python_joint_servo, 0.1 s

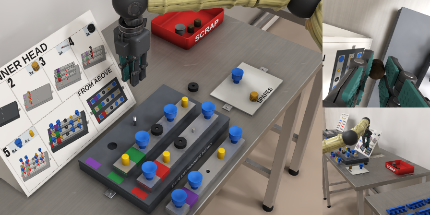R joints 118 46 75 88 -70 -96 -34, 798 -281 989, 0 0 -100, -97 25 0, 20. Torso joints 430. Base. Camera 343 642 1871, 27 -66 -70, -93 -38 0
arm.servo_j([2.066, 0.795, 1.311, 1.540, -1.230, -1.682, -0.595])
arm.gripper.move(0.020)
torso.move(0.430)
base.move(0.000, 0.000, 0.000)

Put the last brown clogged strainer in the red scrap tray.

arm.servo_j([2.065, 0.854, 1.300, 1.507, -1.261, -1.702, -0.685])
arm.gripper.move(0.010)
